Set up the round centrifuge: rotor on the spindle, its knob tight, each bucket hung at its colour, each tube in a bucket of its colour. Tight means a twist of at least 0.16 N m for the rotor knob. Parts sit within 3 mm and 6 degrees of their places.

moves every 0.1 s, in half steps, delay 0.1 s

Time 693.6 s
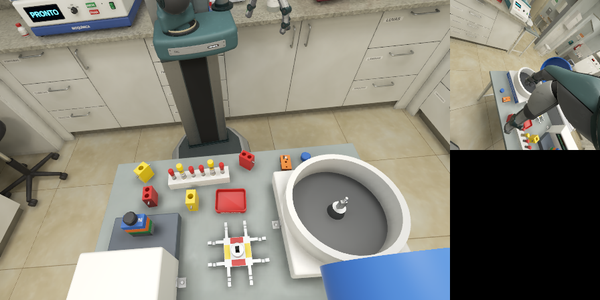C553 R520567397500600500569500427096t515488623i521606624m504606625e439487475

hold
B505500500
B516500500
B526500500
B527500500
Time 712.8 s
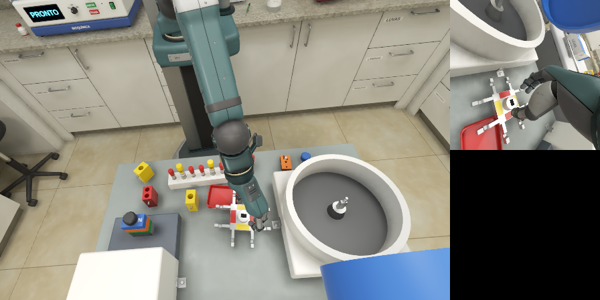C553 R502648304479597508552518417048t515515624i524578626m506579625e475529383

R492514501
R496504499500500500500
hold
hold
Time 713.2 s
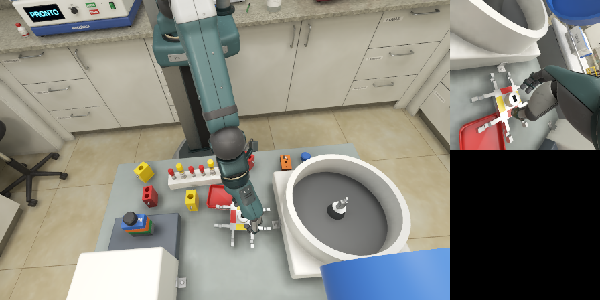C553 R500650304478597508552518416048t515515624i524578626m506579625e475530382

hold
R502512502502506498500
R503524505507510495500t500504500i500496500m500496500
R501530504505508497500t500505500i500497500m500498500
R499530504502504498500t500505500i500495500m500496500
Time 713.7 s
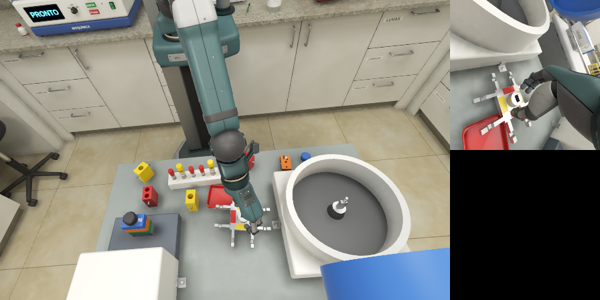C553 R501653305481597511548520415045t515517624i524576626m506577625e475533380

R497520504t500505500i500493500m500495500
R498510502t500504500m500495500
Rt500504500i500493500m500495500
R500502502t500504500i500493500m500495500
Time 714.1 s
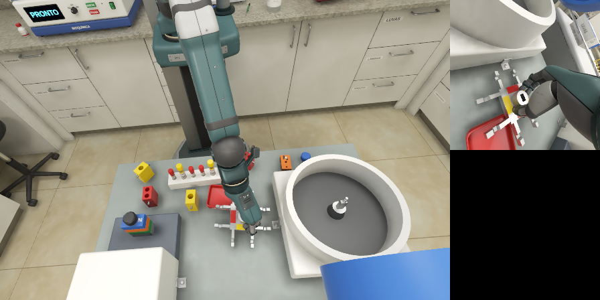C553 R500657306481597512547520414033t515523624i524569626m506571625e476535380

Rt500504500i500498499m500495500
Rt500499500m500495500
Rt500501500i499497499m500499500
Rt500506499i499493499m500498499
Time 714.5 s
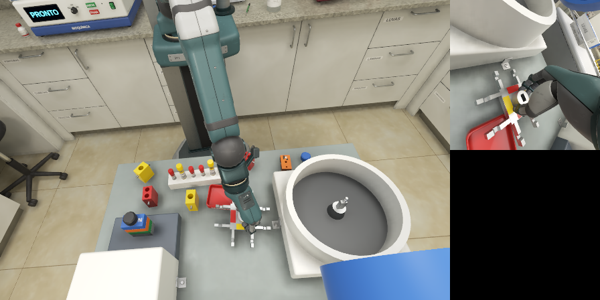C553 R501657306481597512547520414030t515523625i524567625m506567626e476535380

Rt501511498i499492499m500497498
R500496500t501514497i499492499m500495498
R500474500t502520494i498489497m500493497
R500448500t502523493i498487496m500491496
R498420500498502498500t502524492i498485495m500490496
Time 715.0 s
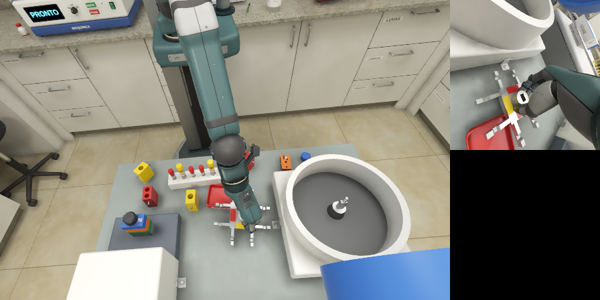C553 R501652306481597512547520414026t515525624i524567626m506566625e475531381

R498402500496504497500t502523493
R500394500496504497500
R504394499499504496500
R516398499499504496500
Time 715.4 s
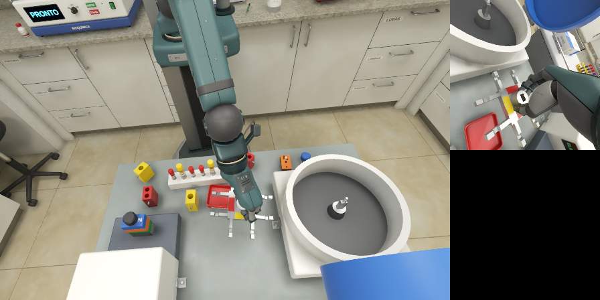C553 R501630306484598510545517412026t515525624i525566626m507566625e473518389

R531402499497502495500
R553416499495498495500
R571432499495496493500
R588452498495496493500
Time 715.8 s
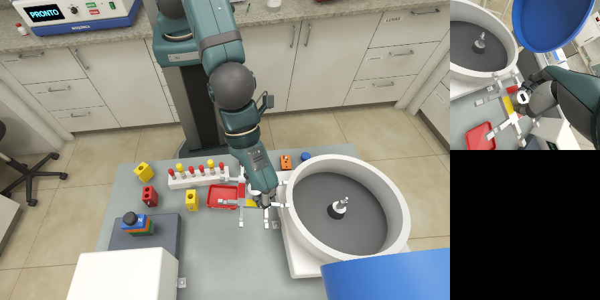C553 R512612305488599507546512412026t515525624i525566626m507566625e474512396

R596466497496494491500
R600474500496494491500t504524493
R600478500496494491500
R600484500496492491500
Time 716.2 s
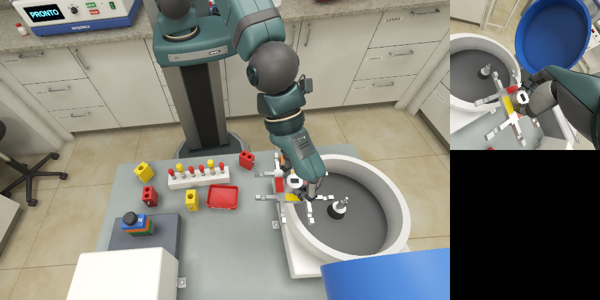C553 R533606304494600503551506414026t515525624i525566626m507566625e482514397

R596490499495494493500
R584504499497494493500
R573518501497494495500
R565528500497494495500
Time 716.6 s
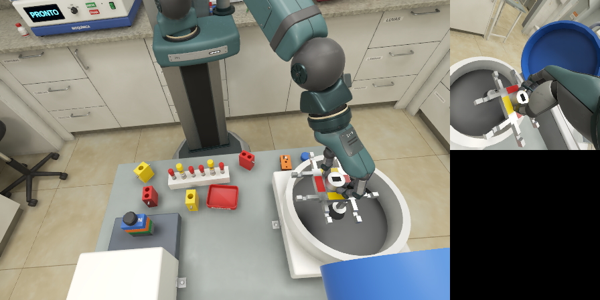C553 R552607304498600501555502417026t515525624i525566626m507566625e490521395

R559532500499496496500
R540532501
R520530502498498498500
R506520501
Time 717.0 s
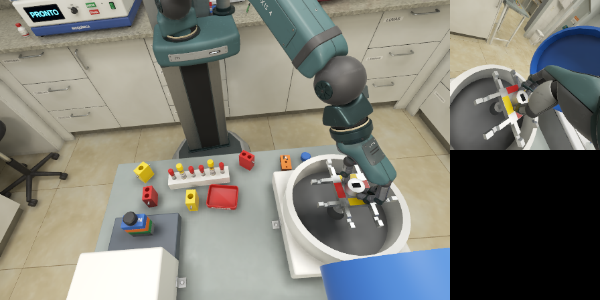C553 R561615304500600500557500418026t515525624i525566626m507566625e495529392

R502508500
R502500500500500500500
hold
R498498502
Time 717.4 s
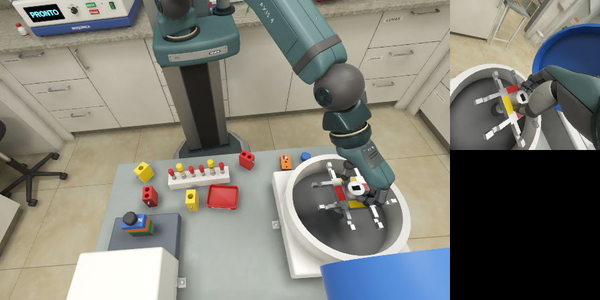C553 R561616304500600500557500418026t515525624i525566626m507566625e495530392

hold
hold
hold
R500506502498498500500t503522493i497487496m499492497
R497516504t503521494
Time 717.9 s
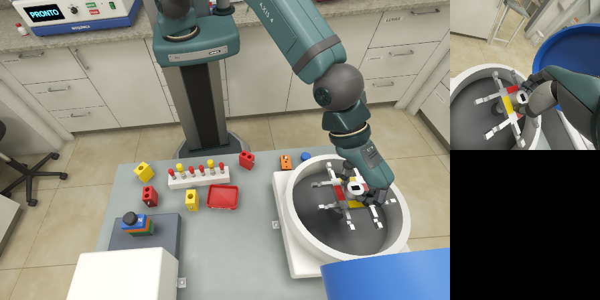C553 R561617304500600500557500418026t515525624i525566626m507566625e495530392

R497522504498500500500t503520494i498488496m499493497
R500522500m500494498
R500522500t502519495i498488497
R500520500
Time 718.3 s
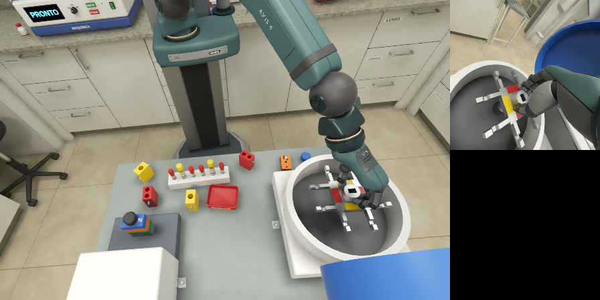C553 R561622304500600499558499418026t516525624i525566626m506566625e496531391

R500514500
R500510502
R500508502
R500504500
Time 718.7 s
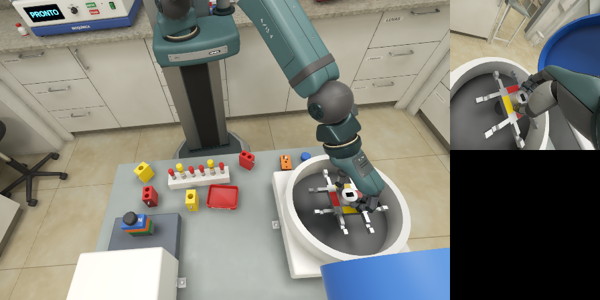C553 R561625304500600499558499418026t516525624i524567626m506566625e496533391

R500500500
R498498500
Rt501518495
hold
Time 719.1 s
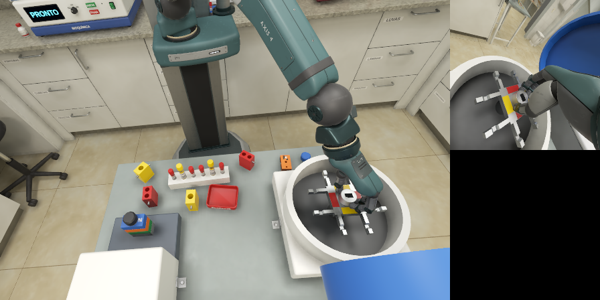C553 R561626304500600499558499418026t516525624i524567626m506566625e496533391

hold
R500506502498496502500
R502516502496494501500
R502520502498496502500
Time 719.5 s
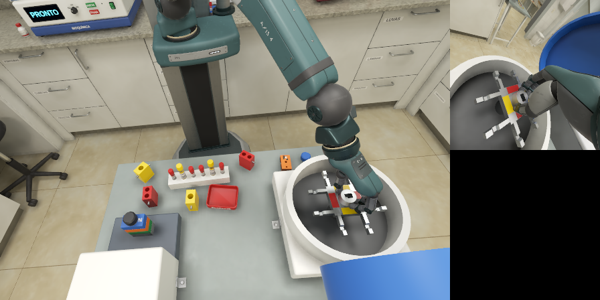C553 R561627304500600497559498419026t516525624i524567626m506566625e496534390

R500520502
R500516502
R500512502
R500508500
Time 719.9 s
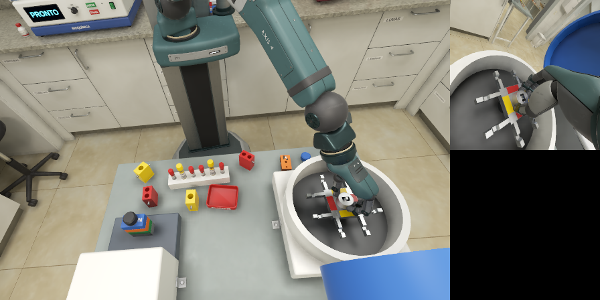C553 R561632304499600497560498420026t515525624i524567626m506566625e497536390

R500504500
hold
R498500502
hold
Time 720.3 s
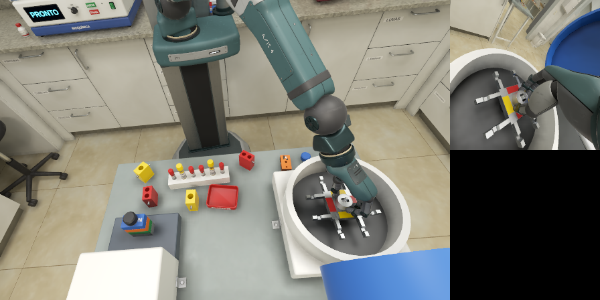C553 R561633304499600497560498420026t515525624i524567626m506566625e497537389

hold
R500500500t501513497i499491498m500496499
R500498500t500504499i500497499m500498499
Rt500499500i500501500m500501500
Rt500497500i500503500m500503500
Rt500496500i499505500m500505500
Rt500490500i499512499m500511500
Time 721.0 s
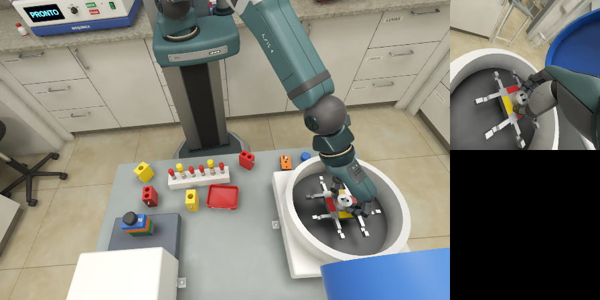C553 R561633304499600497560498420031t515522624i524569626m506568625e497537389

Rt500493500i500509499m500508500
Rt500496500i500505499
Rt500501500i500499500
R500480502i500499500
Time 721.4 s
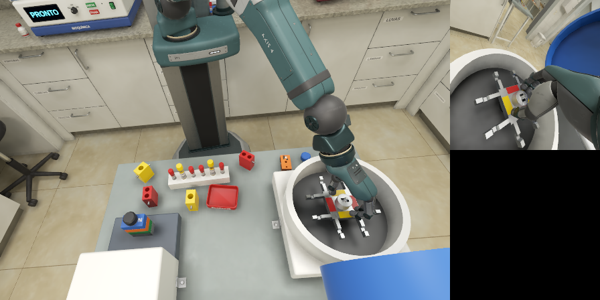C553 R561633304499600497560498420047t515515624i524578625m507577625e497537389

R499454506i500499500
R497430526498496502500
R495418552498492502500
R492426576499488504500
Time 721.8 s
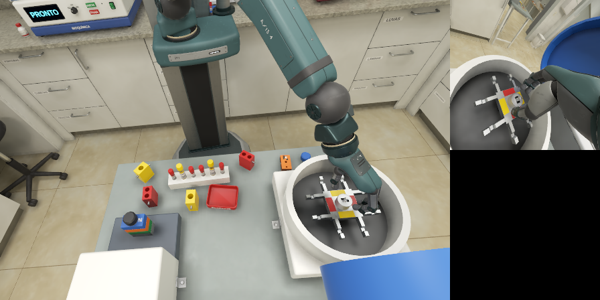C553 R561622308499600496562497421045t515517625i524577625m507577625e495525395

R491450594499486506500
R491488604499484504500
R490524610499484504500
R491546608499482506500
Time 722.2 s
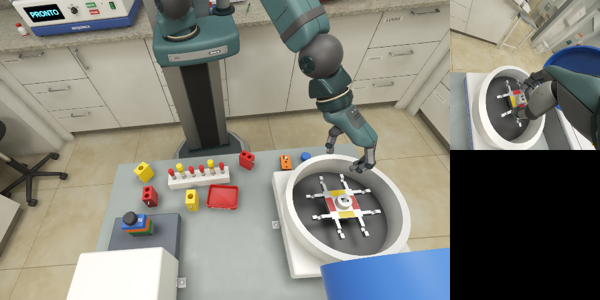C553 R559615329497600494570498428045t515517625i524577625m507577625e491511407

R494556603499482506500
R494564592499484504500
R494574578499486504500
R497578560500490502500
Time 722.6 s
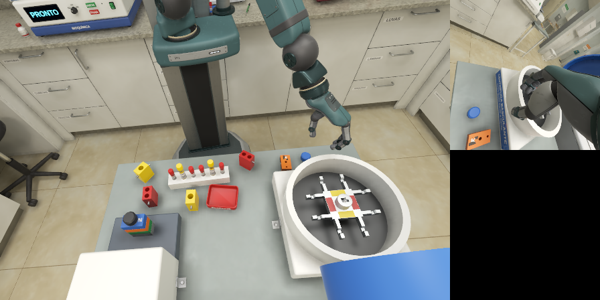C553 R556627349494599491578499438045t515517625i524577625m507577625e494510411

R498576542500492502500
R499578528500494502500
R499580518500496500500
R500572510500498500500
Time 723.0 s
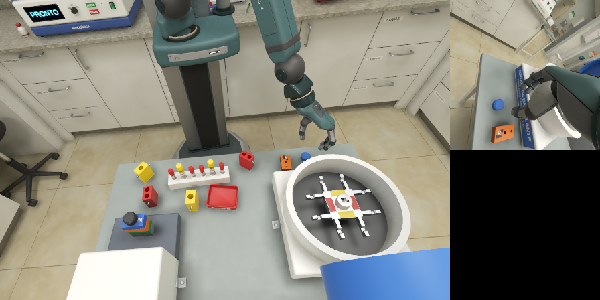C553 R556645358493599491582500443045t515517625i524577625m507577625e501518407

R501558504500498500500
R502536500
R500516500
hold
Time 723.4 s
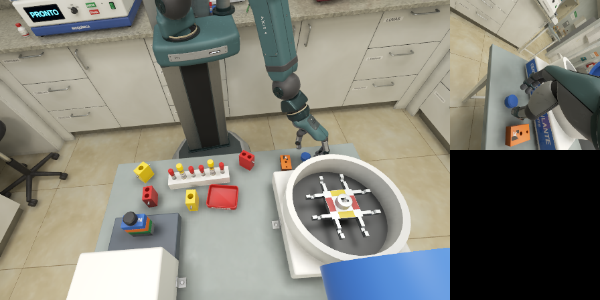C553 R556656358493599490582500443045t515517625i524577625m507577625e504525404

R500502500500500500500
hold
R500500500
hold
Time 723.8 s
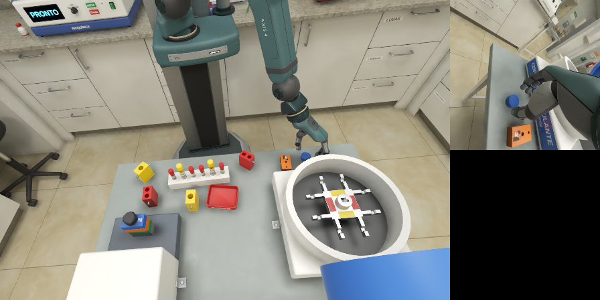C553 R556656358493599490582500443045t515517625i524577625m507577625e505525404

hold
R498514502
R498530502t500504500i500496500m500496500
R500536502i500498500m500498500
R500530500t500504500i500496500m500496500
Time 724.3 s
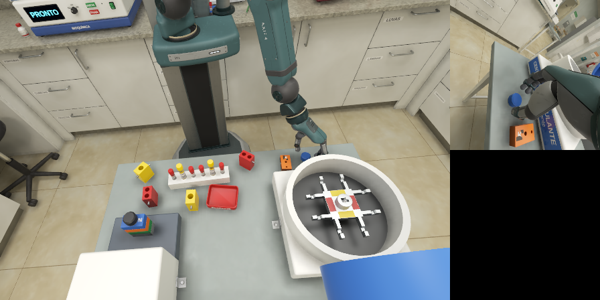C553 R556659359493599490582500443044t515517625i524576625m507576625e506527403

R500518500t500505500i500495500m500495500
R500508500
Rt500504500i500495500m500495500
Rt500505500i500495500m500495500
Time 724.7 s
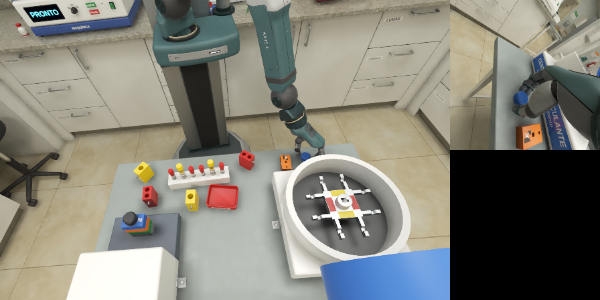C553 R556664359493599490582500443032t516523625i524570625m506570625e507531402

Rt500505500i500495500m500495500
Rt499500500i500495500m500498500
R500494500t500503499i500499500
R500474500t500508498i499498499m500498499
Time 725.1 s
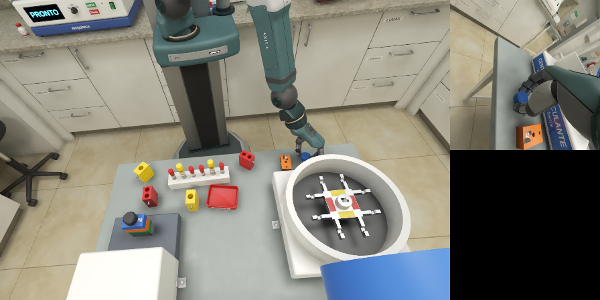C553 R556664359493599490582500443027t515525625i524566626m507567626e507531402

R500448500t501513497i499497499m500496498
R498420502
R498398500i499494498m500494498
R501388486
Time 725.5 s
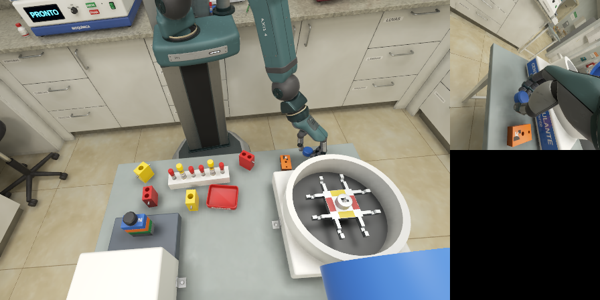C553 R556650359494599490582500443025t515527624i524567626m507567625e501518407

R503390470500504500500
R506404442502508500500
R509420418502510502500
R509434402500510500500t501507498i500497499m499497499
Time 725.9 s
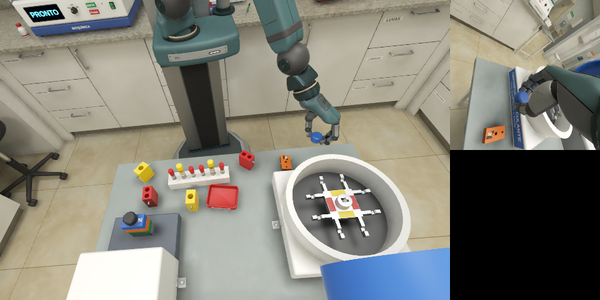C553 R557628350493599491580500440024t515527624i524566625m507567625e493510411

R509440396500512500500t501508498m499496499
R509444396500510500500
R507452394498510500500i499496500m500496499
R508474402498508500500t501510498i499495499
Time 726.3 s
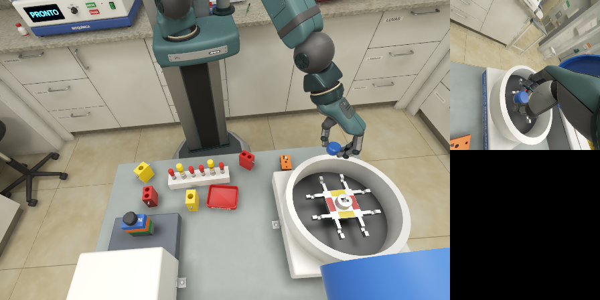C553 R559615328492599492575501434025t516527624i524566625m506567625e493514404

R508500412500508500500m500495498
R506522422498508500500t501511498
R504536434498506500500
R502540458
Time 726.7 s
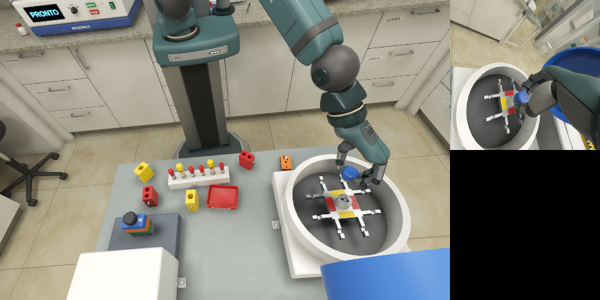C553 R561616309491599492571501430024t516527624i524566625m506566625e495527394

R502536480
R501520494
R498508498
R498504500
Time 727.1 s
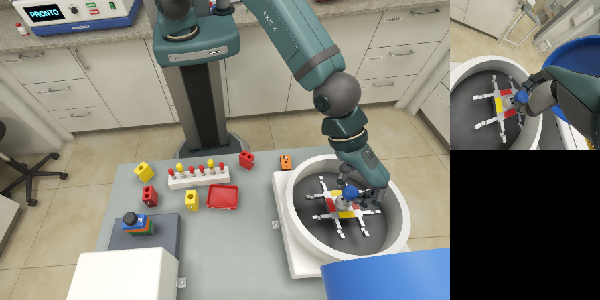C553 R561622305491599492570501429024t516527624i524566625m506567625e496532392

hold
hold
hold
R500506500503506496500
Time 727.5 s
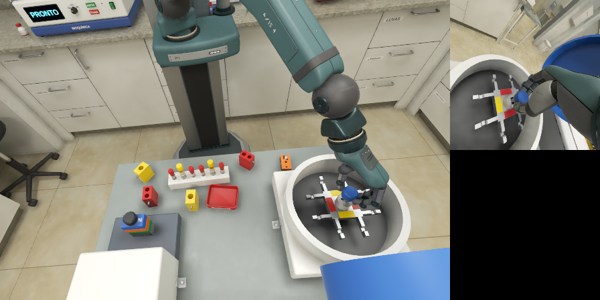C553 R561623305491599492570501429024t516527624i524566625m506567625e496532392

R500514500505512493500
R500518500
R500516500
R500510502
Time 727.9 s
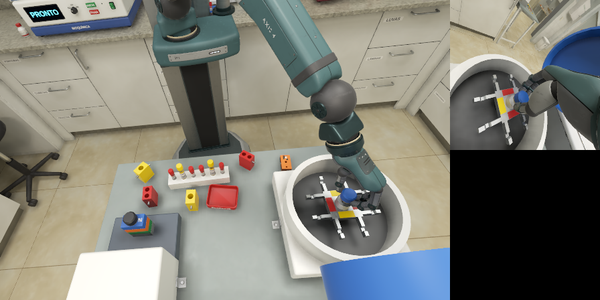C553 R561626305494600495567500425024t516527624i524566625m506567625e497533391

hold
Rt500509498i499494499
hold
R500500500500502498500
R498500500505512493500
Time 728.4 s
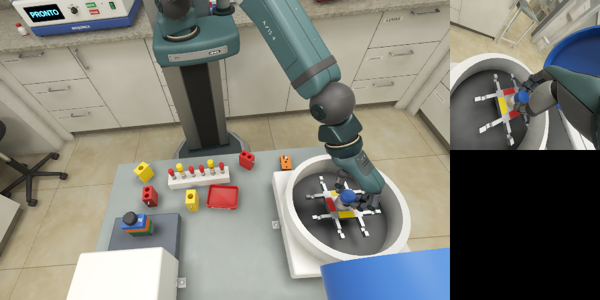C553 R561627305494600495566500425024t515528624i524566625m506567625e497534391

R496500499511524486500
R496500499514534480500t501508498
R494502499517542475500t501509497
R492502499516546470500
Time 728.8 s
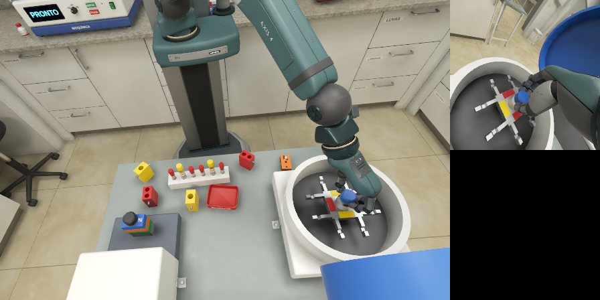C553 R561627305509600504546499411024t514528624i524566626m506567625e496533391

R492502501514546466500t502509498
R492504501510544465500
R491504503508540465500
R493502503505532470500
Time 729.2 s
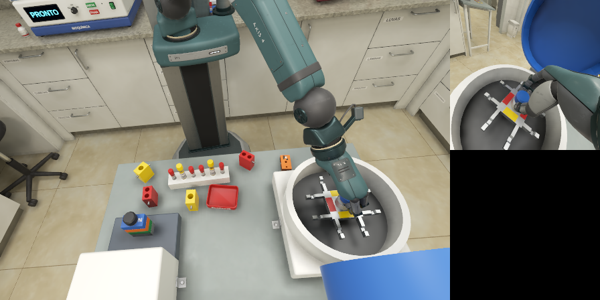C553 R561627305535593505515499401024t515528624i524567626m506567625e494530391

R495502503504522478500
R495502503502512488500
R498502502501506494500
hold
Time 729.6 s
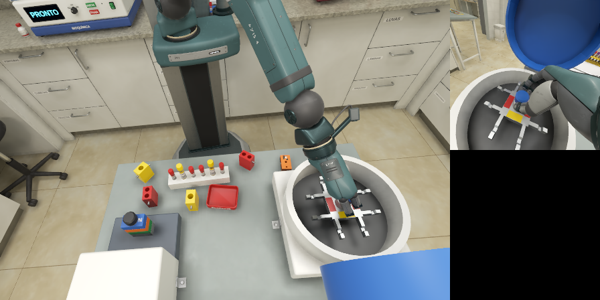C553 R561627305546589502504500400024t515528624i524567626m506567624e493529391

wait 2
Rt500505499i499496499m500497500
Rt499500500i500501500m500499500
Rt500498500i500502500m500502500
Rt500496500i500504500m500504500
Rt500489500i500511500m500511500
Rt500478500i500523499m500523500
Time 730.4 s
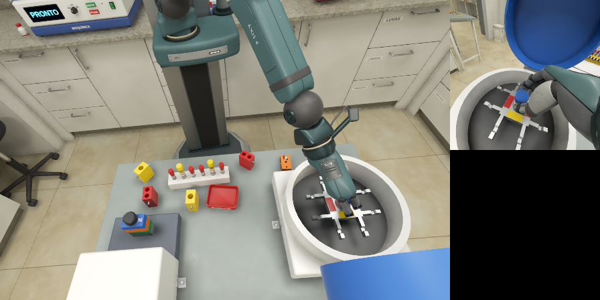C553 R561627305546589502504500400031t515525624i524571626m506570625e493529391

Ri500519499m500518500
Ri500511499
Ri500502500
hold
